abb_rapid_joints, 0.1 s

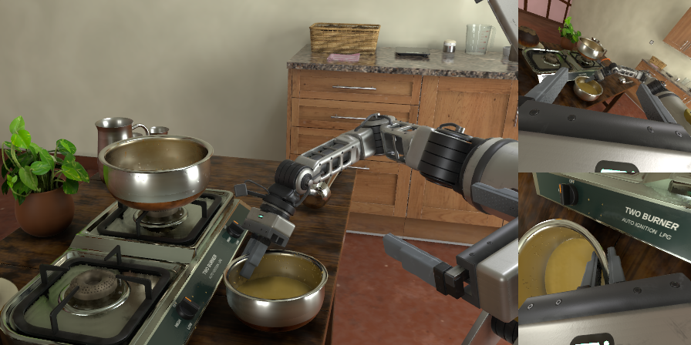R joints 110 115 -121 127 -106 44 24, 365 -412 54, 64 15 -75, -6 -97 -25, 12. L joints 57 32 -20 105 -60 71 -15, 407 57 373, -7 -100 -7, -96 5 26, 110. Torso joints 274. Camera 818 375 614, -49 -79 -36, -85 52 1
T_ROB_R: MoveAbsJ [110.4,115.2,-120.9,127.4,-105.9,44.4,24.4], vmax, fine, tool0;
T_ROB_R: g_MoveTo 11.8;
T_ROB_L: MoveAbsJ [57.4,32.1,-19.6,105.4,-59.7,70.9,-15.0], vmax, fine, tool0;
T_ROB_L: g_MoveTo 110.0;
Set_torso [273.7];

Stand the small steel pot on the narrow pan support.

T_ROB_R: MoveAbsJ [110.5,115.5,-118.7,127.8,-103.7,45.9,24.0], vmax, fine, tool0;
T_ROB_R: g_MoveTo 0.0;
T_ROB_L: MoveAbsJ [57.3,32.2,-19.5,105.5,-59.7,70.9,-15.0], vmax, fine, tool0;
